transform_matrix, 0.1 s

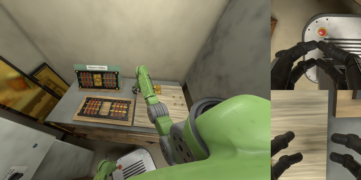R 558 -263 837, 0 1 -100, 49 87 1, 59, tips 19 -44 145, 18 31 132, -18 31 132, -18 -31 133. L 159 157 492, 0 0 -100, 0 -100 0, 0, tips 18 9 146, 18 -4 146, -18 -6 146, -18 7 146. Base. Head -22 50. Camera 103 -29 1498, 59 -24 -77, -38 -92 0
right matrix: -0.874 0.485 0.000 0.558 0.485 0.874 0.007 -0.263 0.003 0.006 -1.000 0.837; gripper: 0.059; thumb: 0.019 -0.044 0.145; index: 0.018 0.031 0.132; middle: -0.018 0.031 0.132; ring: -0.018 -0.031 0.133
left matrix: 1.000 -0.001 -0.002 0.159 -0.001 -1.000 0.000 0.157 -0.002 0.000 -1.000 0.492; gripper: 0.000; thumb: 0.018 0.009 0.146; index: 0.018 -0.004 0.146; middle: -0.018 -0.006 0.146; ring: -0.018 0.007 0.146
base: 0.000 0.000 0.000
head: -0.391 0.879

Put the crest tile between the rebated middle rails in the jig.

right matrix: -0.874 0.486 0.003 0.565 0.486 0.874 -0.002 -0.320 -0.003 0.000 -1.000 0.835; gripper: 0.047; thumb: 0.019 -0.035 0.134; index: 0.018 0.028 0.130; middle: -0.018 0.028 0.130; ring: -0.018 -0.028 0.131
left matrix: 1.000 0.000 -0.002 0.159 0.000 -1.000 0.000 0.157 -0.002 0.000 -1.000 0.492; thumb: 0.018 0.006 0.145; index: 0.018 -0.001 0.145; middle: -0.018 -0.003 0.144; ring: -0.018 0.003 0.144
